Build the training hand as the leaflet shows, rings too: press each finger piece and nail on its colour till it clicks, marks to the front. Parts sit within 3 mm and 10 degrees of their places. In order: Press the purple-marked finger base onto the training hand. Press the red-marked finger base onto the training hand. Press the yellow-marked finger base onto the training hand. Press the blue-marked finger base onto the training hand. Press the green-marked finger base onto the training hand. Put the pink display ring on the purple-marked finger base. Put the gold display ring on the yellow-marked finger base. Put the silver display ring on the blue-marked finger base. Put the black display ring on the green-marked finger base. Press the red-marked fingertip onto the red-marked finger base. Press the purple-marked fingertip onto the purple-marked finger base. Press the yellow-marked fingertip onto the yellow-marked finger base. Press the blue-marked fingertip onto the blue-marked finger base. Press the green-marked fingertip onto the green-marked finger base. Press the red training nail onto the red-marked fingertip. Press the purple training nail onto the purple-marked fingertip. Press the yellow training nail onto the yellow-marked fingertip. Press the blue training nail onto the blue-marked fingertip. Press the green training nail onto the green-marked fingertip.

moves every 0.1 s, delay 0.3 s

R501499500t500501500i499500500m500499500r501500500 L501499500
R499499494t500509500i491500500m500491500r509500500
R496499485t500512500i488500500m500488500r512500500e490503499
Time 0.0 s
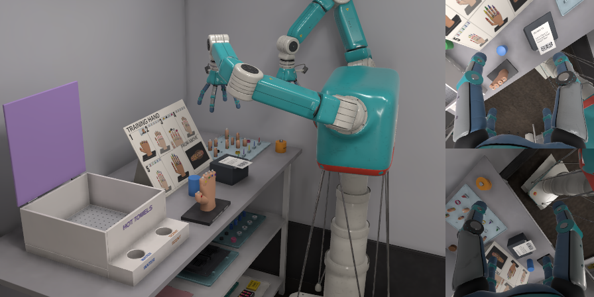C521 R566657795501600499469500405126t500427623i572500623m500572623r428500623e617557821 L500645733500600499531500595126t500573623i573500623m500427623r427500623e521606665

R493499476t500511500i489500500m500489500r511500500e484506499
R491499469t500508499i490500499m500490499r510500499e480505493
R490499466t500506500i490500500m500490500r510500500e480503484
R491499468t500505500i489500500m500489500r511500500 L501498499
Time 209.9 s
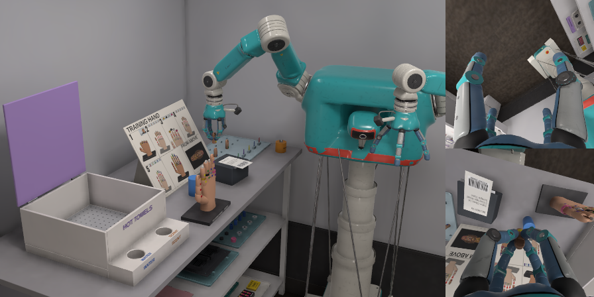C521 R495675731500600501414500449010t500488622i511500623m500512622r488500623e544576703 L627645615501600500406500535126t500573623i573500623m500427623r427500623e696606633

R491486450e512511489
R491487451e510518484
R491489453e508529479
R493498461e504532480
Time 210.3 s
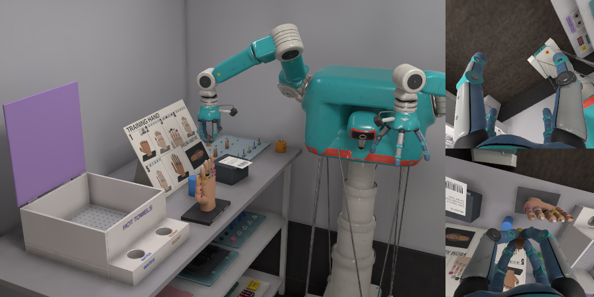C521 R491669708500600501414500449010t500488622i511500623m500512622r488500623e554582695 L627645615501600500406500535126t500573623i573500623m500427623r427500623e696607633

R495511473e500532483
R497517486e498525488
R499515495499499500500e498516493
R500509500
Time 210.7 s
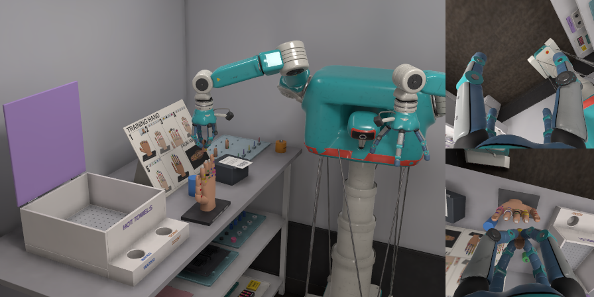C521 R487668689499600501414500450010t500488622i511500623m500512622r488500623e558593687 L627645615501600501406500535126t500573623i573500623m500427623r427500623e696607633

R501503501
hold
hold
hold
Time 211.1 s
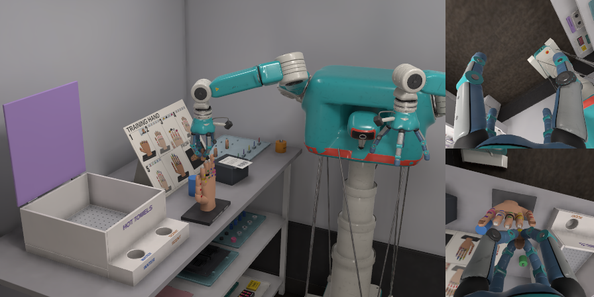C521 R487673687500600501414500449010t500488622i511500623m500512622r488500623e558600684 L627645615501600500406500535126t500573623i573500623m500427623r427500623e696606633

hold
R500500501
R499501501500499500500
R499503502500498500500
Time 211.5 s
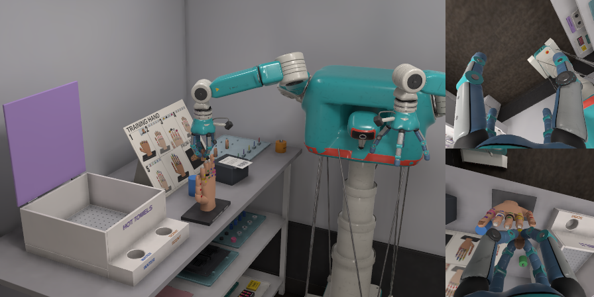C521 R487674687500600500414500449010t500488622i511500623m500512622r488500623e558601684 L627645615501600500406500535126t500573623i573500623m500427623r427500623e696606633

R499503502500497500500
R499503502500497500500
R499502501500497500500
R500503501
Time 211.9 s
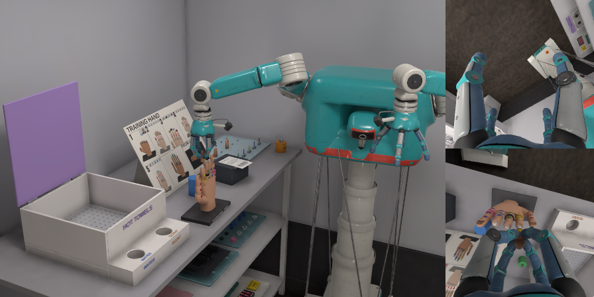C521 R486675687500600501415500447010t500488622i511500623m500512622r488500623e557601683 L627645615501600500406500535126t500573623i573500623m500427623r427500623e696606633

R500503501500499500500
R500504501
R501504501
R501504501
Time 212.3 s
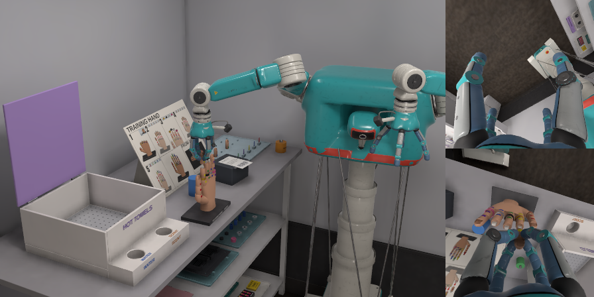C521 R486677687500600501417500444010t500488622i511500623m500512622r488500623e556602683 L627645615501600500406500535126t500573623i573500623m500427623r427500623e696606633

R500504501
R500504501
R500504501
R500504501e501508497
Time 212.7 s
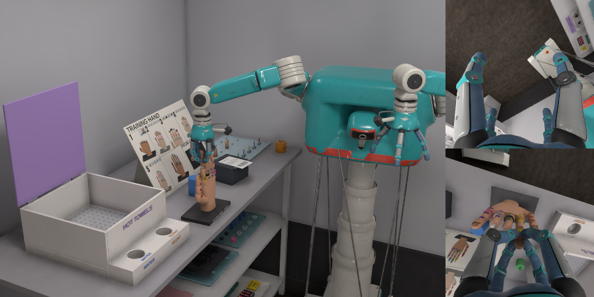C521 R486679687500600501417500444010t500488622i511500623m500512622r488500623e556603683 L627645615501600500406500535126t500573623i573500623m500427623r427500623e696606633

R501503501e502511496
R500505501e501512496
R500506501
R500507501
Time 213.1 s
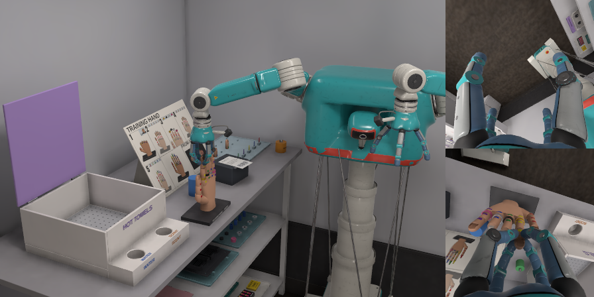C521 R486681687500600501417500444010t500488622i511500623m500512622r488500622e556605682 L627645615501600500406500535126t500573623i573500623m500427623r427500623e696606633

R500509501
R500510501
R500511501
R500512501
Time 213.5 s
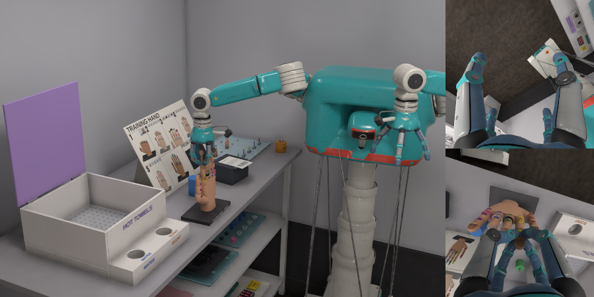C521 R486681687499600500417499444010t500488622i511500622m500512622r488500622e556607681 L628645615500600500406500535126t500573623i573500623m500427623r427500623e696607633

R499500501
hold
hold
hold
hold
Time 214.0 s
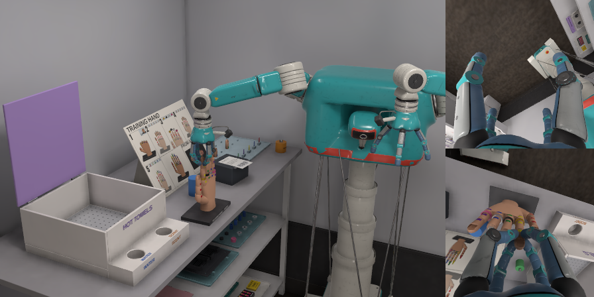C521 R486681687499600501417500444010t500488622i511500622m500512622r488500622e556608681 L628645615500600500406500535126t500573623i573500623m500427623r427500623e696607633

hold
R500497501
R500495501
R500494501
hold
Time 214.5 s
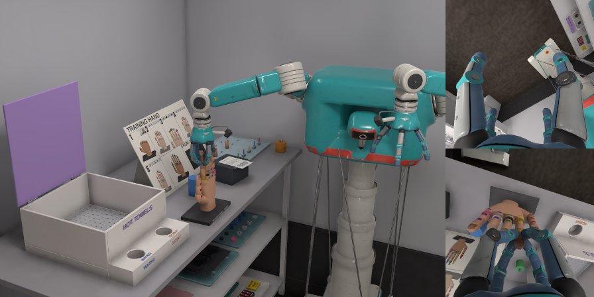C521 R486681687500600501417500444010t500488622i511500623m500511622r488500622e556608681 L627645615501600500406500535126t500573623i573500623m500427623r427500623e696607633

hold
R501498501
hold
hold
hold
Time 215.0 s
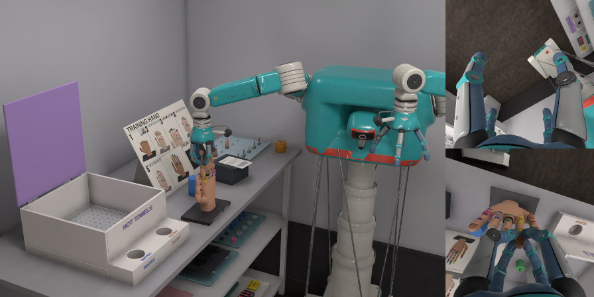C521 R486681687500600501417500444010t500488622i512500623m500512622r488500622e557607681 L627645615501600501406500535126t500573623i573500623m500427623r427500623e696607633

R501498501
hold
hold
hold
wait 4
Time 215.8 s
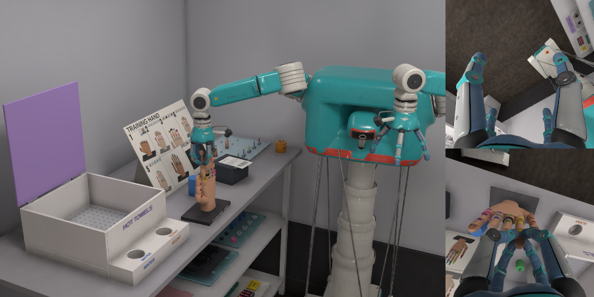C521 R486681687500600501417500444010t500488622i512500623m500512622r488500622e557607681 L627645615501600501406500535126t500573623i573500623m500427623r427500623e696607633

hold
Rt500508496i486500493m500487493r513500493
Rt500501500i499500500m500499500r501500500
Rt500499500i501500500m500501500r499500500
Rt500497500i502500500m500502500r498500500
Ri502500499m500502499r498500499
hold
R500499501t500500499
Rt500501500
R500495501t500499500i502500500m500502500r499500500
R500486501m500502501r499500501
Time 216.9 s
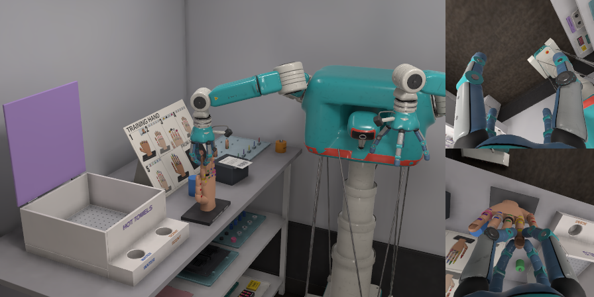C521 R486681687500600501417500444017t500485622i514500623m500515622r485500622e557607681 L627645615501600500406500535126t500573623i573500623m500427623r427500623e696607633

R500476502t500498501i502500501
R500469502r499500501
R501466508r499500500e502476509
R502465521500501500500e501468514
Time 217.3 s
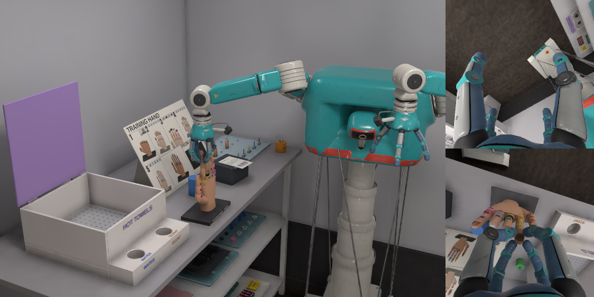C521 R486677687500600501417500444019t500484622i516500623m500516623r484500623e557606682 L627645615501600501406500535126t500573623i573500623m500427623r427500623e696607633

R503471535500502500500e500475512
R503483547500502500500
R504492553500502500500
R504496554500502500500
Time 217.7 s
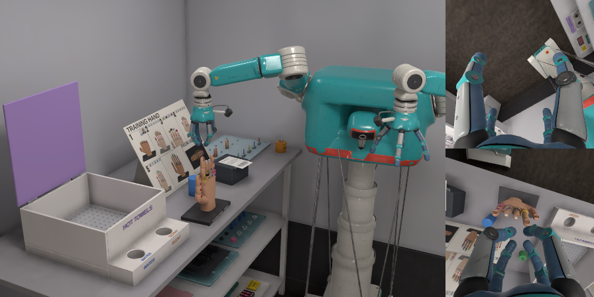C521 R487663693500600500417500445021t500483623i517500624m500517623r483500623e558596685 L627645615501600501406500535126t500573623i573500623m500427623r427500623e696607633

R504496554500502500500
R504495554500502500500e484484514
R504495555501503500500e482483517
R504496554501503500500e479485518
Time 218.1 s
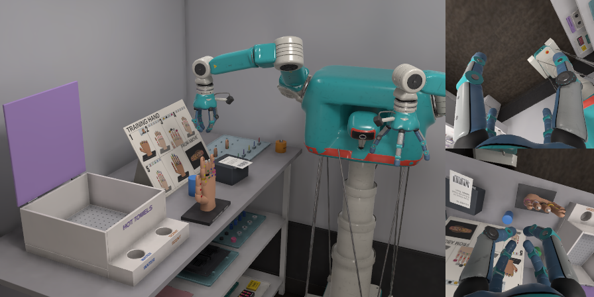C521 R488660712500600500415500447021t500483623i517500624m500517623r483500623e556590690 L627645615501600501406500535126t500573623i573500623m500427623r427500623e696607633

R504496555500503500500e477486520
R504495554500503500500e475486523
R504496555500503500500e474487525
R505496555501503500500e474488528
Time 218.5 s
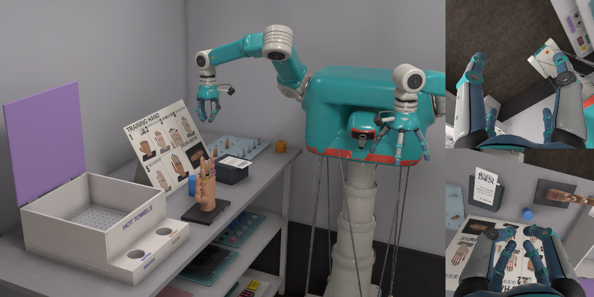C521 R490658736500600500413500450021t500483623i517500624m500517623r483500623e547582697 L627645615501600501406500535126t500573623i573500623m500427623r427500623e696607633

R504497554501503501500
R504498554500503501500
R504501554500502500500
R504505554501502500500e473496540
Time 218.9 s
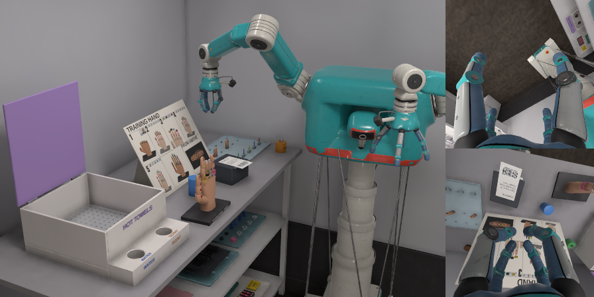C521 R492657762500600500411500455021t500483623i517500624m500517623r483500623e536576708 L627645615501600501406500535126t500573623i573500623m500427623r427500623e696607633

R504510553501503500500e474498543
R504515551500503500500
R504521549500503500500
R503527546500503500500
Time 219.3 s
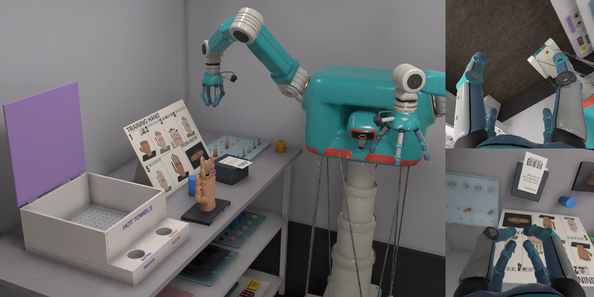C521 R494659786500600500409500458021t500483623i517500624m500517623r483500623e524573724 L627645615501600501406500535126t500573623i573500623m500427623r427500623e696607633

R503533540500503501500
R503539534
R502544528501502500500
R501548523501503500500
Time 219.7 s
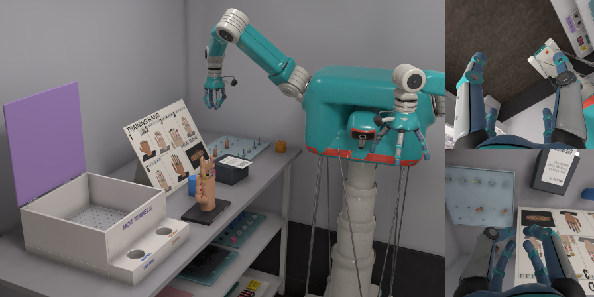C521 R495667804500600499408500462021t500483623i517500624m500517623r483500623e512576744 L627645615501600501406500535126t500573623i573500623m500427623r427500623e696607633

R501548517
R501547512500502500500
R501543507500502500500
R500536504
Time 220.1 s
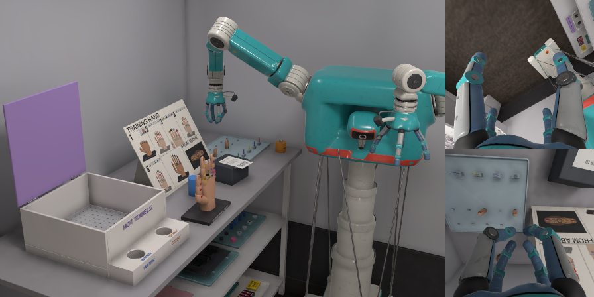C521 R496689818500600500406500465021t500483623i517500624m500517623r483500623e503586762 L627645615501600501406500535126t500573623i573500623m500427623r427500623e696607633

R500528502500501501500
R500519501
R500510500
R500503500
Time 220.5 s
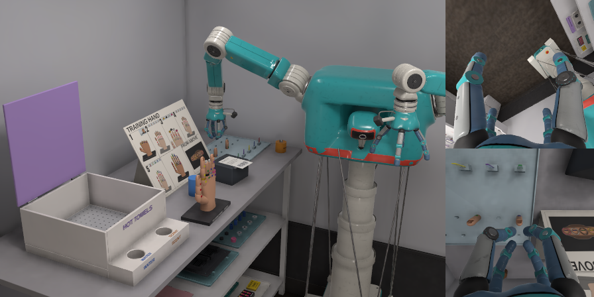C521 R496707821500600499406500467021t500483623i517500624m500517623r483500623e500597774 L627645615501600500406500535126t500573623i573500623m500427623r427500623e696607633

R500500500
hold
hold
hold
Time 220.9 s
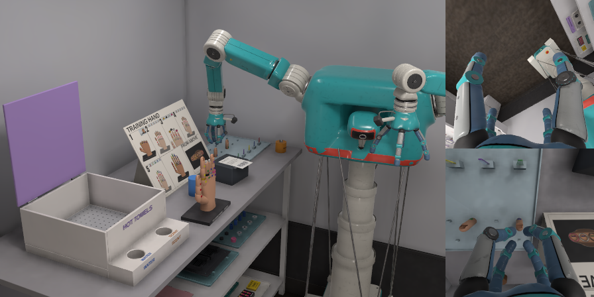C521 R496712821500600500405499468021t500483623i517500624m500517623r483500623e499600777 L627645615501600500406500535126t500573623i573500623m500427623r427500623e696607633

R501507501500498500500t500497500i503500500m500503500r497500500
R501515501501497500500
R500520500
R500520500500499500500
R500516500
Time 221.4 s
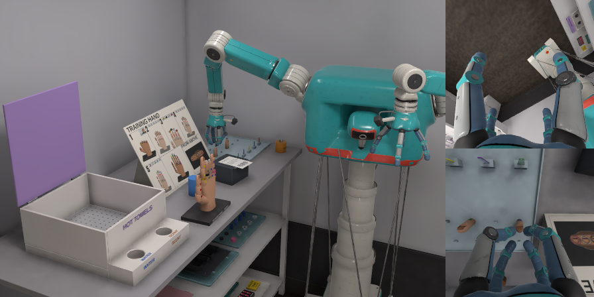C521 R497713821500600500406499467021t500483623i517500624m500517623r482500623e499601778 L627645615501600500406500535126t500573623i573500623m500427623r427500623e696607633

R500510501
R500505500
R500501500
hold
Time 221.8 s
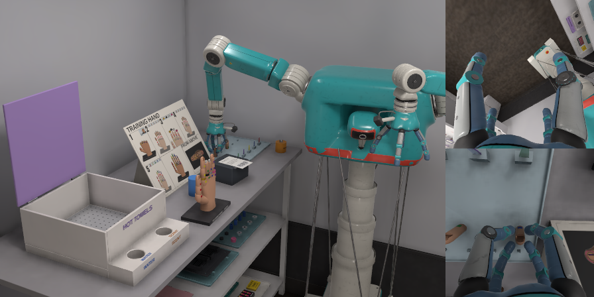C521 R497722821500600500406500465026t500480623i520500624m500520623r480500623e498606782 L627645615501600500406500535126t500573623i573500623m500427623r427500623e696607633

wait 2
Rt500505500i494500500m500495500r505500500
hold
Rt500505500i494500500m500495500
Rt500505500i493500499m500494500r505500500
Rt500505500i494500499m500494500r505500500
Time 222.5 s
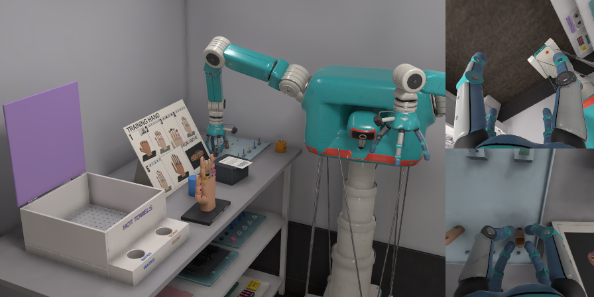C521 R497723821500600500406500465025t500481623i519500624m500520623r480500623e498607783 L627645615501600500406500535126t500573623i573500623m500427623r427500623e696607633

Rt500505500i494500500m500494500r505500500
Rt500504498i494500497m500494497r505500497
Rt500510494i485500491m500485491r514500492
Rt500515490i477500484m500477484r522500485
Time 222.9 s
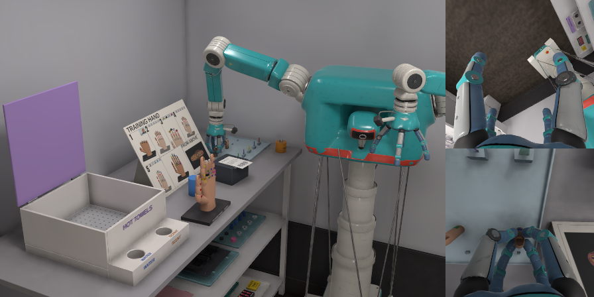C521 R497723821500600500406500465014t500487624i513500624m500514624r485500624e498607783 L627645615501600500406500535126t500573623i573500623m500427623r427500623e696607633

Rt500516489i476500483m500476483r524500484
R500495501i477500484
R500488501i478500485r523500485
R500479500t500515491m500477485
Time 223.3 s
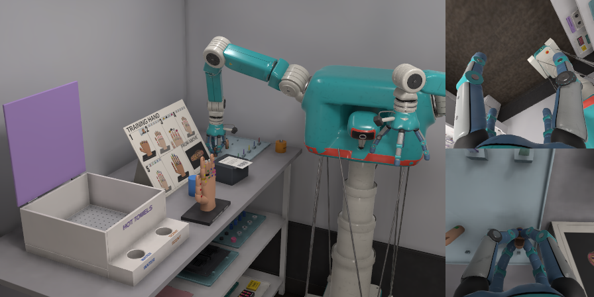C521 R497723821500600500406500465011t500488623i511500623m500513623r486500623e498607783 L627645615501600500406500535126t500573623i573500623m500427623r427500623e696607633

R501471499
R501463496
R501456491e507468475
R502453483500500499500
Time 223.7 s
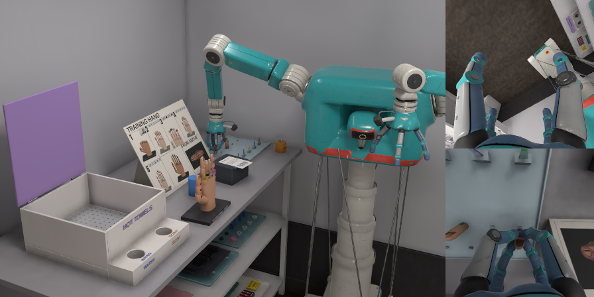C521 R496718821500600500406500465010t500489622i510500623m500512623r487500623e499604781 L627645615501600500406500535126t500573623i573500623m500427623r427500623e696607633

R502455473
R503462465
R503469458
R503477453
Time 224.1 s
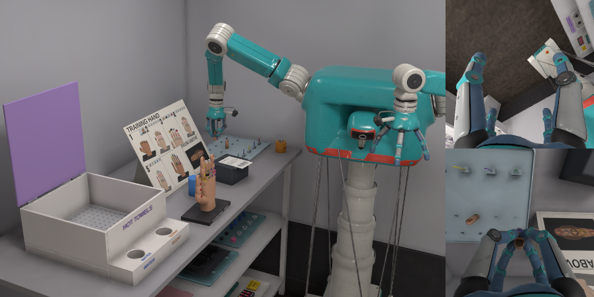C521 R497700816500600500406500465010t500489622i510500623m500512623r487500623e501591770 L627645615501600500406500535126t500573623i573500623m500427623r427500623e696607633

R503484450
R503488448
R503490448e523486461
R503491447e525489461
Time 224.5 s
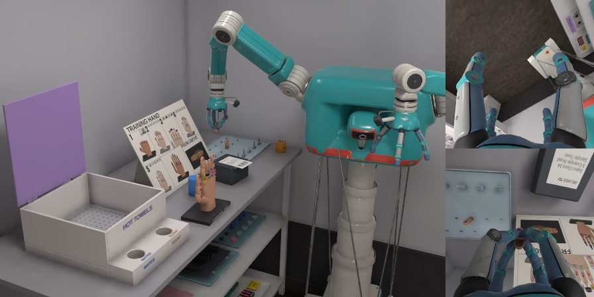C521 R498687798500600501406500465010t500489622i510500623m500512623r487500623e509578751 L627645615501600500406500535126t500573623i573500623m500427623r427500623e696607633

R504491447e527492459
R504490448e530496458
R503490448e533499458
R503490448e535502460
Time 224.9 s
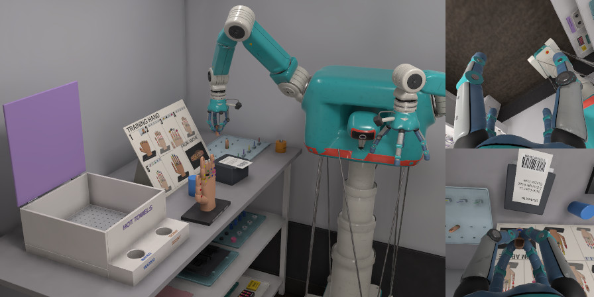C521 R499683778500600501406500465010t500489622i510500623m500512623r487500623e519572733 L627645615501600500406500535126t500573623i573500623m500427623r427500623e696607633

R503490448e537504463
R502489448e539506466
R500487449500500499500e538509470
R498485449e536510475
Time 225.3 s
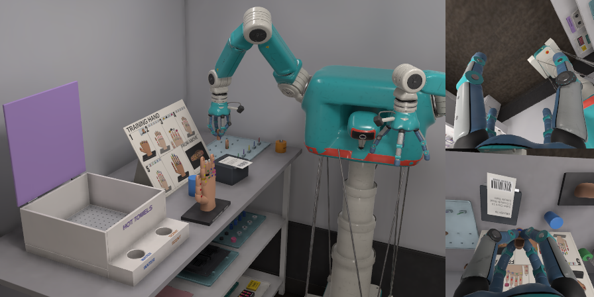C521 R500679752500600501406500465010t500489622i510500623m500512623r487500623e534572715 L627645615501600500406500535126t500573623i573500623m500427623r427500623e696607633

R495483450e532510480
R492481452e526509485
R489477454e519510487
R485478456i478500486m499477485e513518483
